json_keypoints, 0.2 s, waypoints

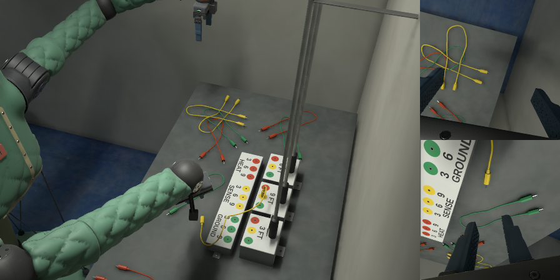R 722 63 148, -5 45 -89, -79 -56 -23, 30. L 539 719 303, 0 0 -100, 0 100 0, 110. Base. Camera 1032 -835 1249, -21 71 -68, 95 30 1
{"right": {"points": [727.9, 9.4, 255.6, 741.6, 77.0, 154.3, 701.5, 48.7, 142.5]}, "left": {"points": [539.0, 719.5, 422.6, 538.9, 784.4, 302.6, 538.9, 654.4, 302.6]}, "base": [0.0, 0.0, 0.000]}

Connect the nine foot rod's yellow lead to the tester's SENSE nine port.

{"right": {"points": [748.1, 6.4, 217.1, 754.5, 73.0, 114.3, 710.8, 48.4, 108.0]}, "left": {"points": [539.3, 719.5, 422.5, 538.9, 784.4, 302.5, 539.0, 654.4, 302.6]}, "base": [-0.1, 0.0, 0.000]}
